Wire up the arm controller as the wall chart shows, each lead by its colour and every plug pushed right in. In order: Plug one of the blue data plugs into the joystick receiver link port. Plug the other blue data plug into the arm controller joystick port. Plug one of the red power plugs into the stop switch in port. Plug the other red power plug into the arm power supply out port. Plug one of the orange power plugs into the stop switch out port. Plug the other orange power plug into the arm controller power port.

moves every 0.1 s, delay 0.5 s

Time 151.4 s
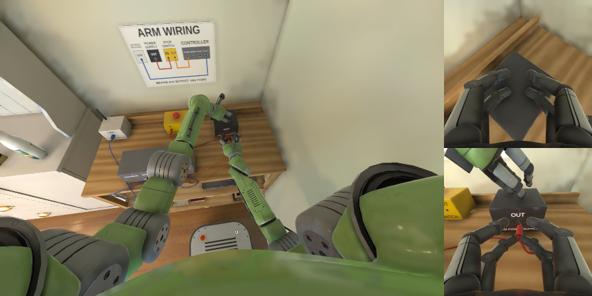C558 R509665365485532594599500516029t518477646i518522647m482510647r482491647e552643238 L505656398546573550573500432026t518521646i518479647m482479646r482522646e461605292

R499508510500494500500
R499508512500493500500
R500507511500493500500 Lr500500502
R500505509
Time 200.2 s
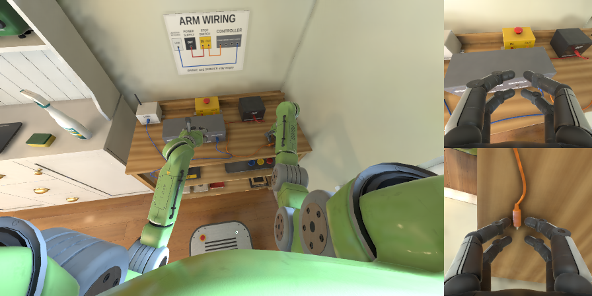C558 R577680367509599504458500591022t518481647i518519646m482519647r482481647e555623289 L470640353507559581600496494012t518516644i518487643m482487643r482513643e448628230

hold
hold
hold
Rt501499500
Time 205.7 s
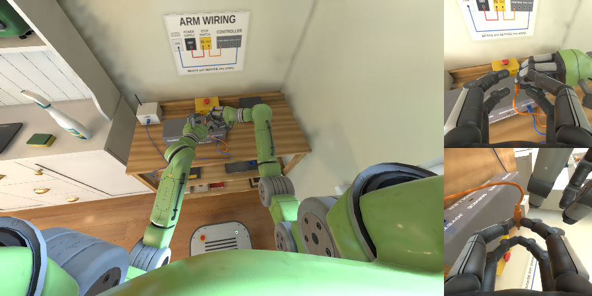C558 R484638374412538529463408508004t518491645i518511646m482504645r482495645e545628280 L479626360519533593598500480028t518522646i518478647m482478647r482522647e449632231

L500507502502499499500
L500515504503499499500
L500516504503499499500
L500512504
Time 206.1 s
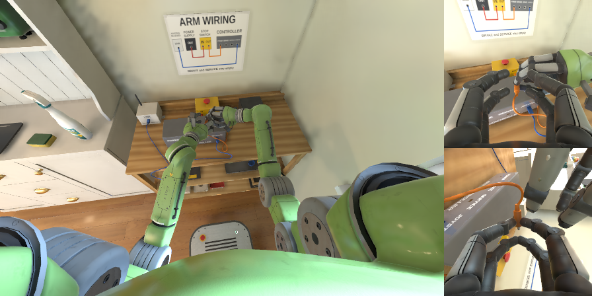C558 R484638374412537529463407508004t518491645i518511646m482504645r482495645e545628280 L479627361519533593598500480028t518522646i518478647m482478647r482522647e449632232

L500508503
L500505502
hold
hold
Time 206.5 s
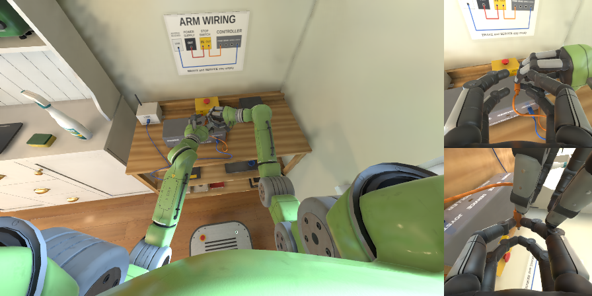C558 R484638374412537529463407508004t518491645i518511646m482504645r482495645e545628280 L479630362519531593598500480028t518522646i518478647m482478647r482522647e449633232

hold
hold
hold
L501499499
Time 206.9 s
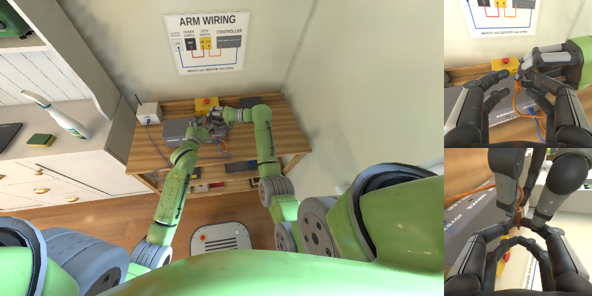C558 R484638374412537529463407508004t518491645i518511646m482504645r482495645e545628280 L479635364518529594598500481029t518522646i518478647m482478647r482522647e449634232

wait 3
Lm500504501r500496501
hold
Lm500504501r500496501
Lm500505500r500495500
Lm500506500r500494500
Lm500506500r500494500
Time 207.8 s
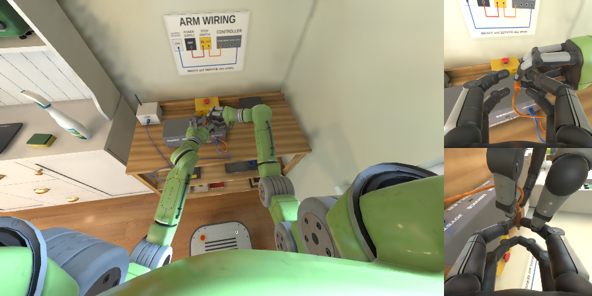C558 R484638374412537529463407508004t518491645i518511646m482504645r482495645e545628280 L479634364518529594598500481029t518522646i518478647m482478647r482522647e449634232

Lm500507499r500493499
Lm500506499r500494499
hold
Lm500504499r500497499
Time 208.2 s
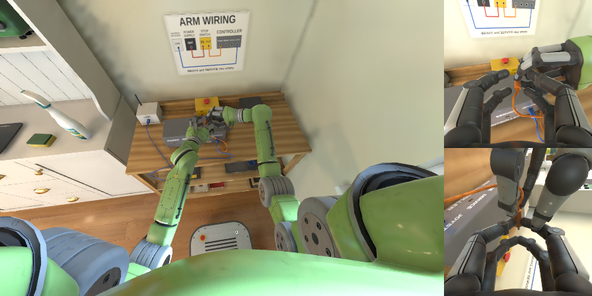C558 R484638374412537529463407508004t518491645i518511646m482504645r482495645e545628280 L479634364518529594598500481029t518522646i518478647m482482648r482518648e449634232

Lm500506498r500495499
Lm500508497r500494498
Rt501527484i499462475m500464473r500535474 Lm500509497r500492497
Rt500510496i500485494m500486493r500514493 Lr500491496
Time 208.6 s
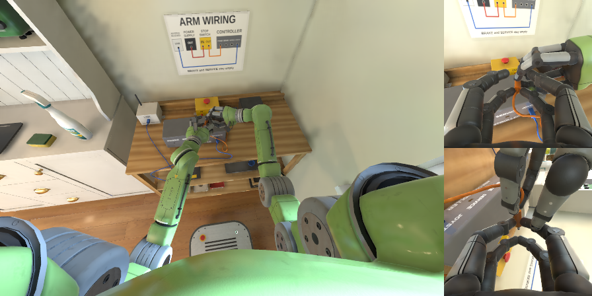C558 R484638374412537529463407508004t518491645i518511646m482504645r482495645e545628280 L479634364518529594598500481029t518522646i518478647m482489647r482511647e449634232

Rt500499500i500500501m500500501r500500501 L500499499m500510496r500490496
Rt500499500i500501500m500501500r500499500
Rt500499499i500501499m500501499r500499499
Rt500499499i500502499m500501499r500499499
Rt500495500i500505500m500506500r500494500
Rt500489500i500511500m500513500r500488501
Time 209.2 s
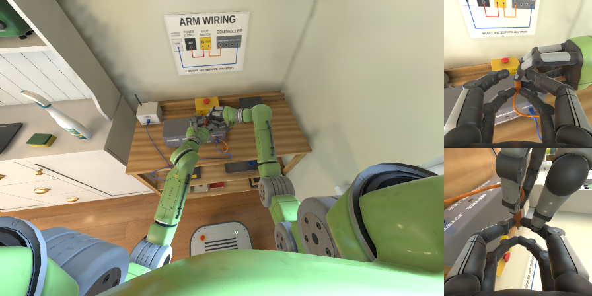C558 R484638374412537529463407508005t518490646i518511646m482504646r482495645e545628280 L479634364518529594598500481029t518522646i518478647m482491647r482509647e449634232

Rt500491501i500508501m500513501r500488501
Rt500496500i500504500
R501498499
R508495498t500501500m500502500r500498500
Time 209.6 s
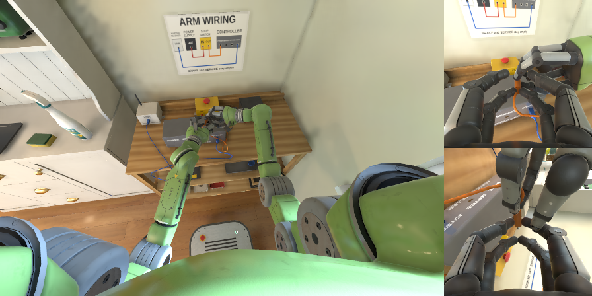C558 R484638374412537529463407508010t518487646i518514646m482507646r482492645e545628280 L479634364518529594598500481029t518522646i518478647m482491647r482509647e449634232

R518491498 L498500498
R532484501 L488505492499498500500
R539477503 L477512485499495500500
R530474500 L467518480499492500500
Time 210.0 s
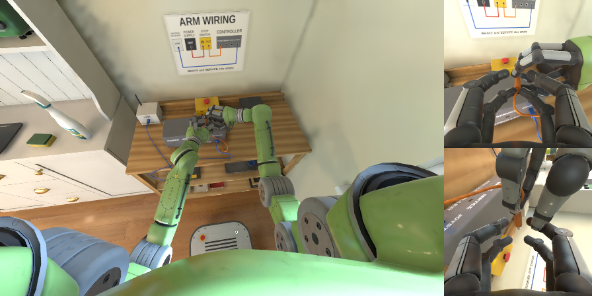C558 R484638374412537529463407508028t518478646i518522647m482519647r482481646e545628280 L479634364518529594598500481029t518522646i518478647m482491647r482509647e449634232

R512476497499500500500 L461521477499491500500
R487486497492504500500 L457523475499491501500
R467496498484508500500 L456524475499490501500
R457504499477512500500 L456524476500490500500
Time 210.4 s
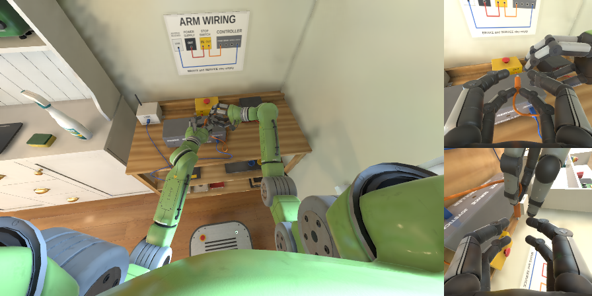C558 R492635374412537529463407508027t518479646i518522646m482521647r482479647e547627280 L477635363517530594598499482029t518522646i518478647m482491647r482509647e449634230

R456507500474515501500 L457525476500490500500
R458509500474517501500 L458527479500490500500
R458509500475517502500 L462528483499490501500
R458509500475518502500 L474527493499493501500
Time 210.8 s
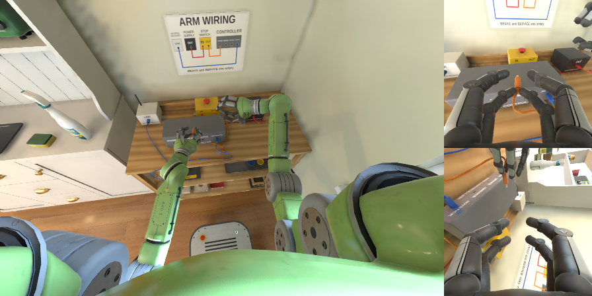C558 R499626374412538529464407510027t518479646i518522646m482521647r482479646e548624282 L464643355508531595600499492029t518522646i518478647m482491647r482509647e447634218

R458510500475519502500 L487522502500496500500
R458511500475520501500 L495514506
R458510501476520502500 L498507504
R458510500477521502500 L500502501
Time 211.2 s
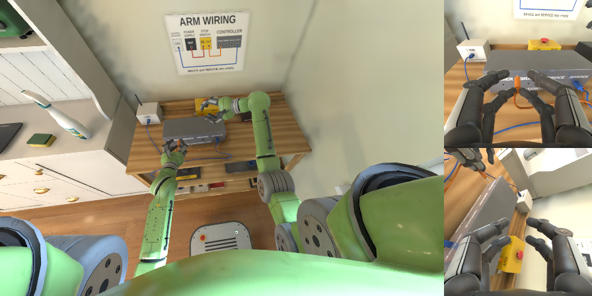C558 R479629374418549530471419552027t518479646i518522646m482521647r482479646e542621283 L443655344493532594600499508029t518522646i518478647m482491647r482509647e450633208

R458510500478522502500e474488509
R458511500479523502500e472488511
R459513500479523502500
R463517500480523502500
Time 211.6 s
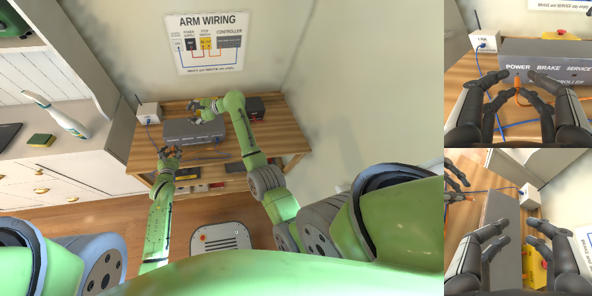C558 R461634375425558532491444583027t518479646i518522646m482521647r482479646e533617285 L436665343487533594599500514029t518522646i518478647m482491647r482509647e452635208

R468521500482522502500
R481522500489515501500
R494520499
R501517499
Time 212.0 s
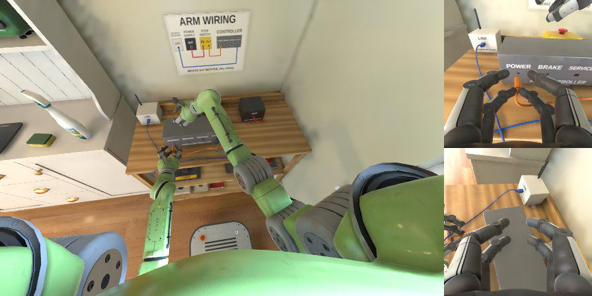C558 R443639376434567533521475594027t518479646i518522646m482521647r482479646e522611289 L435665344486533594599500515029t518522646i518478647m482491647r482509647e452636209

R502513499
R502510499
R501509499
R501509499
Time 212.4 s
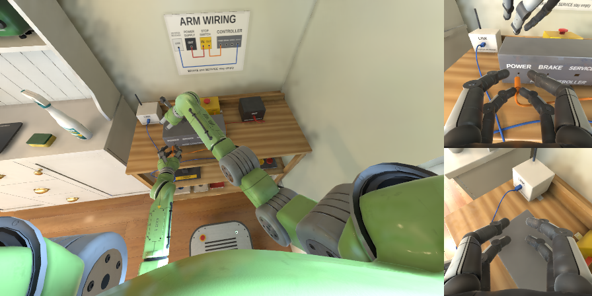C558 R430647376442574533548499588027t518479646i518522646m482521647r482479646e513606293 L436665344486533593599500515029t518522646i518478647m482491647r482509647e452636209

R501512499m500501500
R501515499r500499501
R501517499
hold
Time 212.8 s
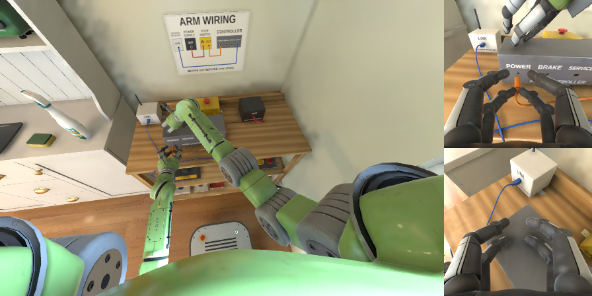C558 R430654376442574533549499587027t518479646i518522646m482521647r482479646e512608293 L435665344486533593599500515029t518522646i518478647m482491647r482509647e452636209

Rm500500501r500499502
hold
hold
Rm500500502r500498503
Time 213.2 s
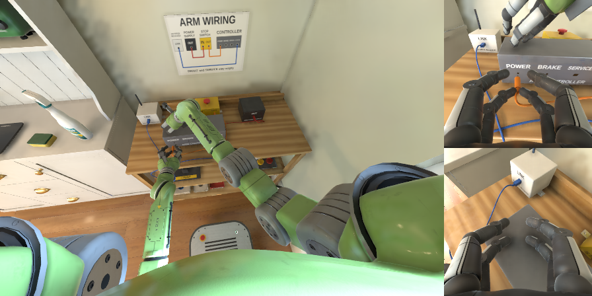C558 R429654377441573534549499587027t518479646i518522646m482521646r482479645e512609294 L435665344486533594599500515029t518522646i518478647m482491647r482509647e451636210

hold
L499502503
Rm500501501
L499501503
hold
Rr500497502
Rr500497503
L499503504
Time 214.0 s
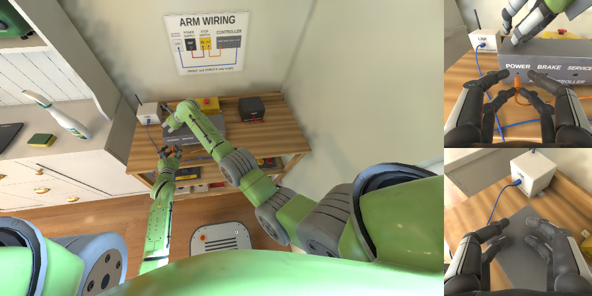C558 R429654377441573534549499587027t518479646i518522646m482521647r482479646e512609294 L435665345486532594599500515029t518522646i518478647m482491647r482509647e451636211

L498506508500501500500
Rm500501501r500496503 L498508512500502500500
R501518500 L498508512499502500500
R501518500499500499500r500495503 L498506511
L498504508500501500500
